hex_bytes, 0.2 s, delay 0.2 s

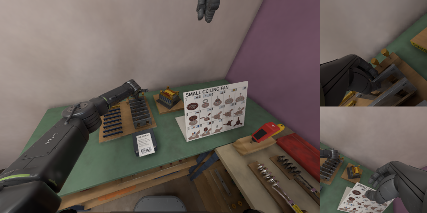R 90 22 269, 0 100 0, 0 0 100, 14, tips 12 26 104, 20 53 105, 5 52 105, -8 34 55, -18 33 50. L -172 530 592, -1 100 1, 32 1 -95, 2, tips 13 -31 105, 21 -46 106, 6 -46 105, -9 -34 55, -18 -33 50. Base. Head 0 46. Camera 1463, 0 72 70, 100 0 0

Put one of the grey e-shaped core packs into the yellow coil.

800800800800800800D388008008008008008008008008008008008008008008007E383F6247CE81F7C6FFF8038148008008008008008008008018017EE8077FF7ED800800800800800
